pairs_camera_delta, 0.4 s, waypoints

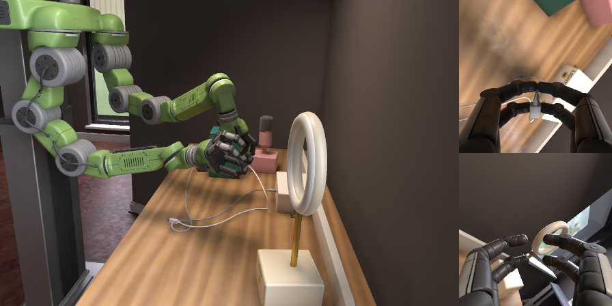R 42 5 944, 81 -3 -59, -44 -68 -58, 21, tips 18 -18 130, 18 19 131, -18 18 130, -18 -18 131. L 40 25 1245, 27 89 38, 85 -40 34, 0, tips 18 8 130, 18 -4 131, -18 -13 130, -18 14 130. Base. Camera 1292, 4 -95 -30

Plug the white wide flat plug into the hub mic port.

R: position x=+1 y=+1 z=+0 rotation rx=-0.1 ry=+0.0 rz=+0.0 grip=-1 thumb thumb_x=+0 thumb_y=+0 thumb_z=+0 index index_x=+0 index_y=+0 index_z=+0 middle middle_x=+0 middle_y=+0 middle_z=+0 ring ring_x=+0 ring_y=-1 ring_z=+0 | L: position x=+1 y=+1 z=+0 rotation rx=+0.0 ry=+0.0 rz=+0.1 grip=+1 thumb thumb_x=+0 thumb_y=-9 thumb_z=-5 index index_x=+0 index_y=+15 index_z=-10 middle middle_x=+0 middle_y=+14 middle_z=-8 ring ring_x=+0 ring_y=-13 ring_z=-6 | base forward=+8 left=-1 turn_left=-0.1
